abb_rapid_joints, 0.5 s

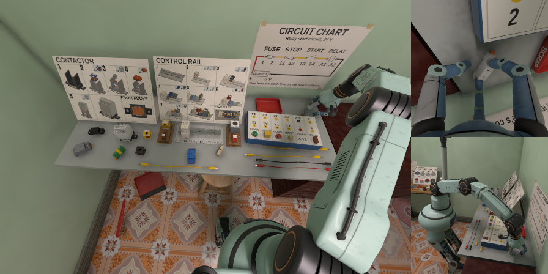R joints 32 63 47 21 64 -90, 606 -321 29, 17 19 -97, 64 72 26, 39, tips 0 -26 146, 25 13 146, -25 13 146. Torso joints 288. Base. Camera 39 213 673, 51 2 -86, 4 -100 0
MoveAbsJ [32.5,62.8,46.6,20.9,63.7,-89.7], vmax, fine, tool0;
g_MoveTo 39.5;
Set_thumb [0.0,-26.0,145.6];
Set_index [25.3,13.4,146.2];
Set_middle [-25.2,13.3,146.2];
Set_torso [287.8];
Set_base [0.0,0.0,0.0];

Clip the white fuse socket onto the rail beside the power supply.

MoveAbsJ [32.5,61.0,47.4,20.7,64.5,-89.3], vmax, fine, tool0;
g_MoveTo 24.5;
Set_thumb [0.0,-25.5,145.3];
Set_index [21.4,12.5,144.8];
Set_middle [-21.0,12.4,144.7];
Set_base [-0.1,0.2,0.0];
